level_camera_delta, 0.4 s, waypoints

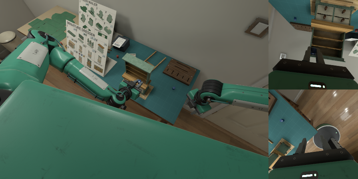R 304 642 224, 0 100 1, 37 1 -93, 50. L 27 614 369, 53 43 73, -81 0 59, 18. Base. Camera 851, 0 89 47, 100 0 0

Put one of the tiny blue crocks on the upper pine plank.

R500500500 L485488523500495499482 B500500500
